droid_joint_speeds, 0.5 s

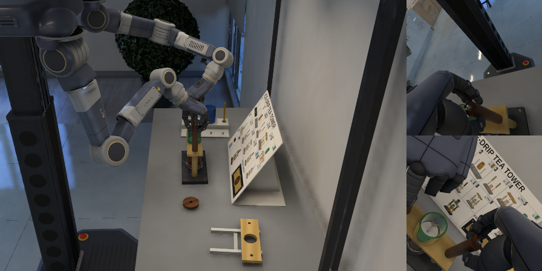R joints 16 23 -60 105 -1 -85 35, 446 -8 225, -1 -1 -100, 98 21 -1, 19, tips 16 30 124, 24 65 125, 5 64 125, -10 43 56, -22 42 51. L joints 27 71 -90 61 104 -100 -120, 450 135 222, 0 0 -100, 91 41 1, 19, tips 15 -30 124, 25 -63 126, 6 -64 125, -10 -43 56, -22 -42 51. Torso joints 673. Base. Camera 384 -1287 939, 6 86 -50, 100 -6 2

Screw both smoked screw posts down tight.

[0.37, 0.42, -0.01, -0.41, 1.75, 0.22, -2.23, 0.75, 0.000, -0.002, 0.000, 0.000, 0.002, 0.001, 0.000, 0.000, 0.000, 0.000, 0.000, 0.000, 0.000, 0.000, 0.000, 0.78, -0.23, -0.05, 0.76, -0.22, 0.96, 1.66, 0.72, -0.001, 0.006, 0.000, -0.001, -0.007, 0.000, 0.000, -0.003, 0.000, 0.001, 0.003, 0.014, -0.001, 0.003, 0.012, 0.001, 0.000, 0.000, 0.000]
